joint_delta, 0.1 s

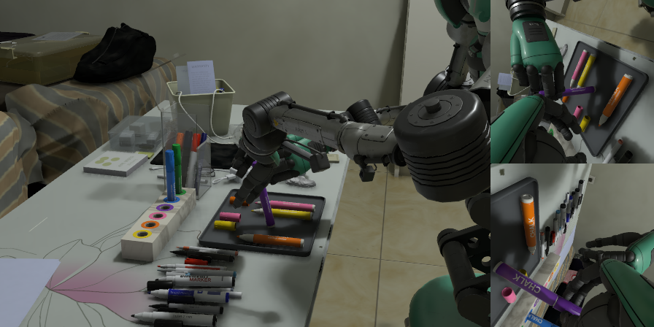R joints 26 31 -47 122 -26 -38 -29, 543 -32 571, 90 -22 -38, 22 98 -4, 12, tips 15 35 124, 23 61 125, 6 62 125, -10 43 56, -22 42 51. L joints 77 54 -71 110 79 -45 -68, 562 88 566, 47 -6 -88, 23 97 6, 23, tips 15 -28 124, 24 -66 126, 6 -66 125, -10 -40 65, -22 -39 59. Torso joints 36. Base. Camera 415 1120 1016, 13 -93 -35, -99 -14 0

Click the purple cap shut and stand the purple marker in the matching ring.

R417417516478287502552488t503516494i499491497m500493497r500500500l500500500 L579438515423575348519499t500500500i500501500m500500500r500500501l500500500 B500500500
